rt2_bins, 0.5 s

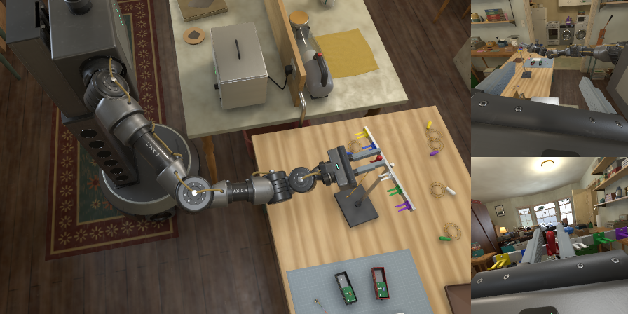R 745 -633 368, 94 -8 35, -9 -100 2, 24. L 454 121 540, 3 -99 -11, -96 0 -28, 110. Base. Camera 291 -953 1263, 9 42 -90, 97 -25 -2

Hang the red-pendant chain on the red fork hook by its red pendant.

0 88 131 133 127 127 128 106 128 128 128 128 128 128 0 128 128 128
